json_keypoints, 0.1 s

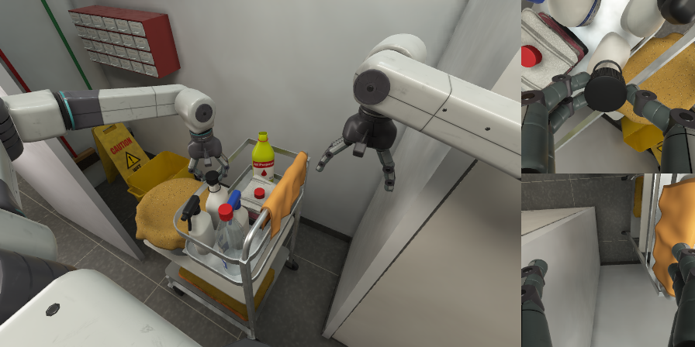R 514 48 1173, 0 0 -100, 0 100 0, 126, tips 0 -75 146, 12 74 147, -12 74 147. L 470 439 1021, 0 0 -100, -67 74 0, 33, tips 0 24 145, 12 -26 146, -12 -26 146. Camera 84 43 1548, 62 35 -70, 48 -88 -1
{"right": {"points": [514.0, 48.0, 1292.8, 513.6, -25.2, 1173.0, 513.8, 120.9, 1172.7], "thumb": [0.0, -74.9, 145.6], "index": [11.5, 73.6, 146.7], "middle": [-11.5, 73.6, 146.7]}, "left": {"points": [470.3, 439.6, 1141.1, 452.4, 459.0, 1021.1, 487.8, 419.6, 1021.1], "thumb": [0.0, 24.5, 144.6], "index": [11.5, -25.5, 146.1], "middle": [-11.5, -25.8, 146.1]}}

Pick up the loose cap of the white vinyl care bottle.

{"right": {"points": [513.9, 48.1, 1292.9, 513.6, -25.0, 1172.9, 513.8, 121.1, 1172.8]}, "left": {"points": [459.5, 440.8, 1135.9, 455.8, 455.0, 1015.3, 481.2, 426.6, 1017.2], "thumb": [0.0, -6.6, 130.0], "index": [11.5, -0.9, 137.4], "middle": [-11.5, 0.3, 137.2]}}
